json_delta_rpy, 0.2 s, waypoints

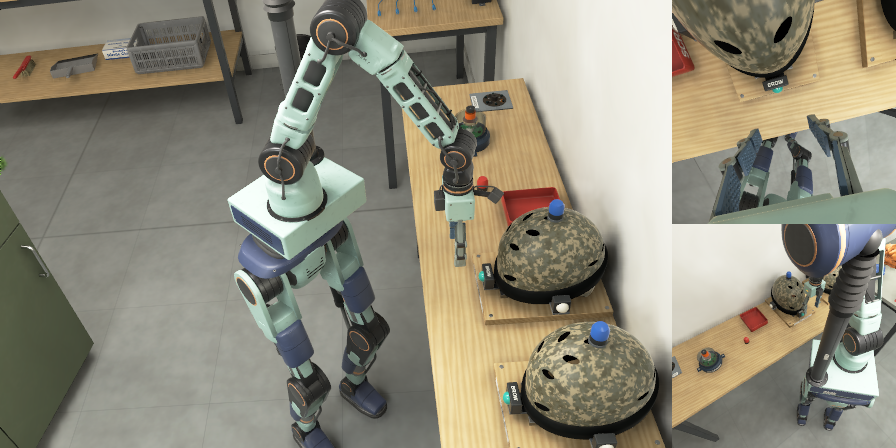R 372 187 167, 0 0 -100, 71 -70 0, 81. Base. Camera 1051 -683 1290, -58 45 -68, 69 71 -12

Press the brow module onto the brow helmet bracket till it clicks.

{"arm": {"position": {"x": -0.7, "y": -1.3, "z": 1.4}, "rotation": {"roll": -0.2, "pitch": 0.3, "yaw": 0.0}}}
